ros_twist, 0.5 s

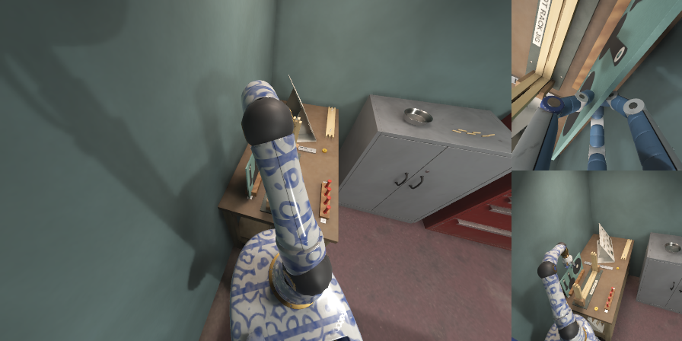R 599 -10 235, 10 -8 -99, 49 87 -2, 1, tips 0 -12 147, 5 4 146, -6 4 145. Base. Camera 14 134 778, 61 -14 -78, -22 -97 0

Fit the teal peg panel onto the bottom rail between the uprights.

twist: {linear: {x: 0.000, y: 0.000, z: 0.073}, angular: {x: 0.00, y: 0.00, z: 0.00}}
gripper: {position: 0.026}
thumb: {thumb_x: 0.000, thumb_y: 0.005, thumb_z: -0.004}
index: {index_x: -0.006, index_y: -0.004, index_z: -0.008}
middle: {middle_x: 0.007, middle_y: -0.004, middle_z: -0.009}
cmd_vel: {linear: {x: 0.000, y: 0.000}, angular: {z: 0.000}}
